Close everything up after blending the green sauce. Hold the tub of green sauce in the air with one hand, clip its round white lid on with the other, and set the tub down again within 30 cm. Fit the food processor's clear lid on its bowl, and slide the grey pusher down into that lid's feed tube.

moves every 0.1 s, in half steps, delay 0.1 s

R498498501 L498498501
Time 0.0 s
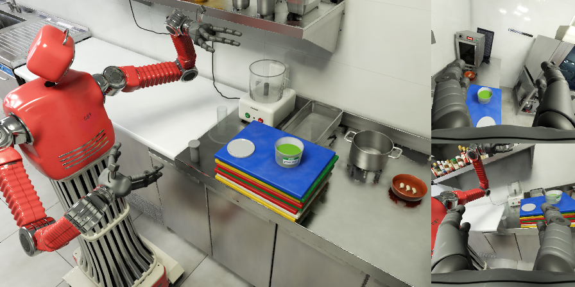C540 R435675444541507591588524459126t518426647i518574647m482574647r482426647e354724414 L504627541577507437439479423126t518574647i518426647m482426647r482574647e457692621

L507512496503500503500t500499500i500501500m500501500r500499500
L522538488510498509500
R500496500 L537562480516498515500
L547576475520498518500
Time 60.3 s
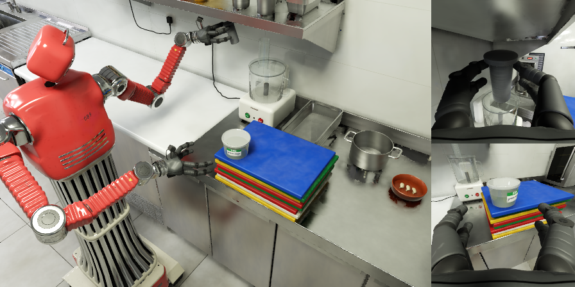C540 R476725501583518552553499415122t519430646i518569647m482569647r482431647e366712415 L511658645594474479479501402038t518523647i518469650m482461646r482539646e410736632

L530480492496496484500
L516488496
hold
L498498499
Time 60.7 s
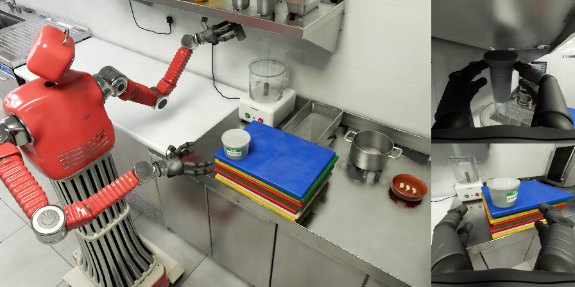C540 R476725501583518552553499415122t519430646i518569647m482569647r482431647e366712415 L517654644592465482481500402038t518523647i518469650m482461646r482539646e415737628

hold
L500498500
hold
L511492497499498496500
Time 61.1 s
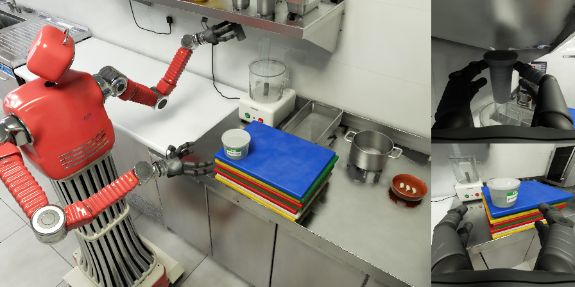C540 R476725502583518552553499415122t519430646i518569647m482569647r482431647e366712415 L517654643592465482481500402038t518523647i518469650m482461646r482539646e415737628

L534486491499494489500
L555482485498494487500
L568484483498494487500
L565488484497496489500
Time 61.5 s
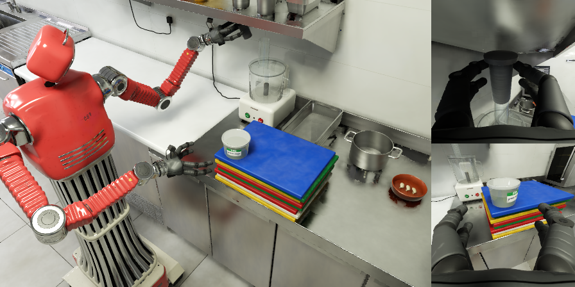C540 R476725501583518552553499415122t519430646i518569647m482569647r482431647e366712415 L525652641590458485484501401038t518523647i518469650m482461646r482539646e420736627

L560494489498496493500
L550498492499498496500
L539500495
L524502497
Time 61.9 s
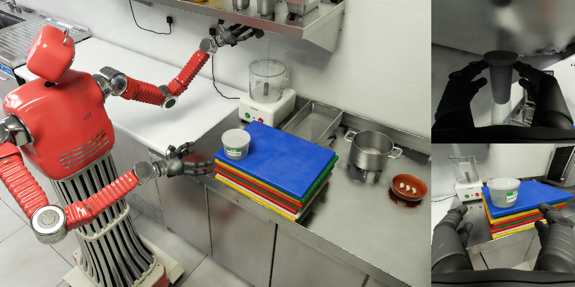C540 R476725502583518552553499415122t519430646i518569647m482569647r482431647e366712415 L538651639588454487486500401038t518523647i518469650m482461646r482539646e428733625

L513506498501500502500
L506508500500500506500
L504508499501500511500
L506508500504500516500
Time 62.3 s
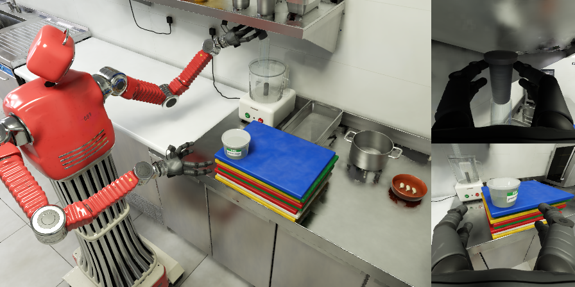C540 R476725502583518552553499415122t519430646i518569647m482569647r482431647e366712415 L541653638589456487486500401038t519523647i518469650m482461646r482539646e430731625

L511508499504500520500
L508506500502500520500
L504504501
hold
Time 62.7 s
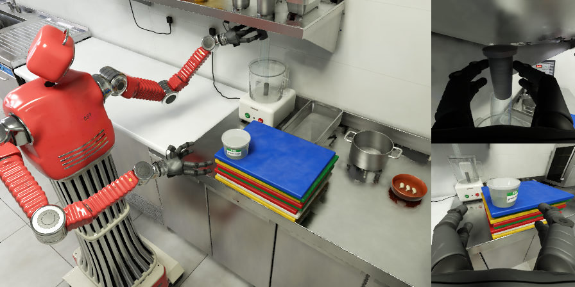C540 R476725501583518552553499415122t519430646i518569647m482569647r482431647e366712415 L543655638594468486486501401037t519522646i518469650m482461646r482539646e429728628

hold
hold
L499494502
L500490500
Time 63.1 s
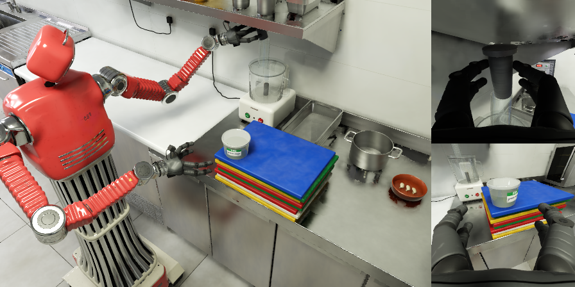C540 R476725501583518552553499415122t519430646i518569647m482569647r482431647e366712415 L543655638594468486486501401037t519522646i518469650m482461646r482539646e429728628

L504490499504498499500
L507492498508496500500
L504494499506496500500
hold
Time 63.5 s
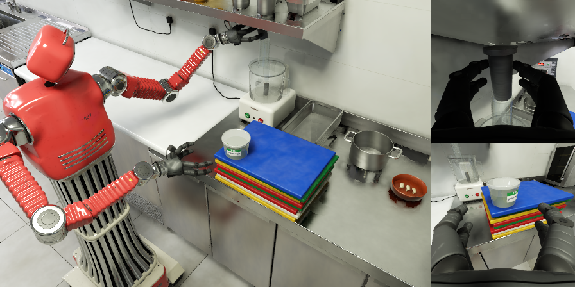C540 R476725502583518552553499415122t519430646i518569647m482569647r482431647e366712415 L544654638594469487488504401037t519522646i518469650m482461646r482539646e430727629

hold
L502502501501500502500
L504508499503500505500
L502508499503500511500
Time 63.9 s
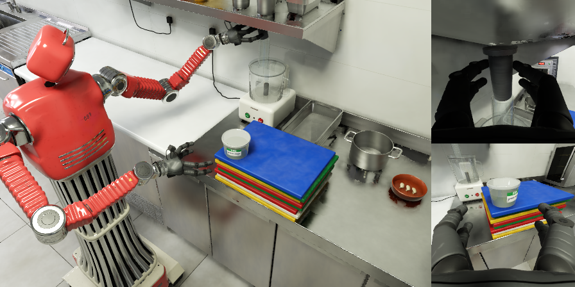C540 R476725501583518552553499415122t519430646i518569647m482569647r482431647e366712415 L545654638594470487488505401037t519522646i518469650m482461646r482539646e430726629

L498504501502500520500
L499502502503500524500
L504504501503500524500
L504504499504500516500
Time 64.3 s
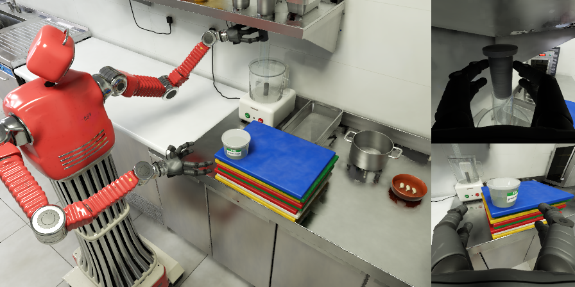C540 R476725502583518552553499415122t519430646i518569647m482569647r482431647e366712415 L545657638598484486487506401037t518522646i518469650m482461646r482539646e430723632

hold
L498498501499500502500
L498496501
hold
